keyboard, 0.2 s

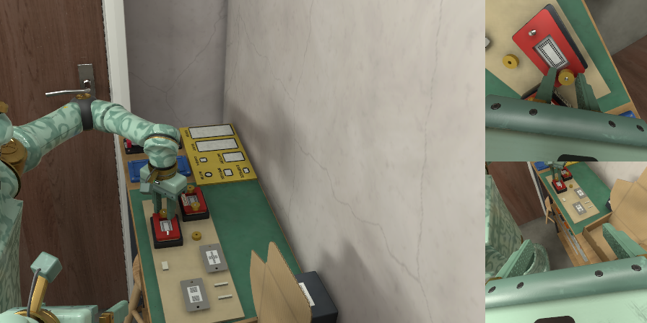R -190 628 512, 15 59 79, 98 -17 -6, 110. L -144 918 1070, 0 100 0, -84 0 55, 31. Base. Camera 970, 3 58 82, 100 -6 0

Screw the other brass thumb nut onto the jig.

L> r2
